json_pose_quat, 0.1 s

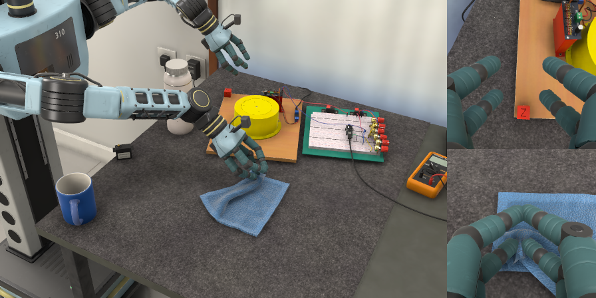R 672 71 800, 76 7 -65, 9 -100 0, 0, tips 19 -3 131, 19 6 133, -19 7 131, -19 -10 131. L 447 406 876, 59 23 -78, 37 -93 0, 37, tips 19 26 131, 19 -27 131, -19 -27 131, -19 26 131. Camera 1095 -855 1627, -39 70 -60, 87 49 0
{"right": {"position": [0.672, 0.071, 0.800], "rotation": [0.018, -0.907, -0.043, -0.419], "gripper": 0.000, "thumb": [0.019, -0.003, 0.131], "index": [0.019, 0.006, 0.133], "middle": [-0.019, 0.007, 0.131], "ring": [-0.019, -0.010, 0.131]}, "left": {"position": [0.447, 0.406, 0.876], "rotation": [0.061, -0.926, -0.176, -0.329], "gripper": 0.037, "thumb": [0.019, 0.026, 0.131], "index": [0.019, -0.027, 0.131], "middle": [-0.019, -0.027, 0.131], "ring": [-0.019, 0.026, 0.131]}}

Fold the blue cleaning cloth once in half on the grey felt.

{"right": {"position": [0.679, 0.073, 0.794], "rotation": [0.019, -0.906, -0.044, -0.422], "thumb": [0.019, 0.021, 0.115], "index": [0.019, -0.032, 0.104], "middle": [-0.019, -0.027, 0.106], "ring": [-0.019, 0.027, 0.107]}, "left": {"thumb": [0.019, 0.027, 0.131]}}
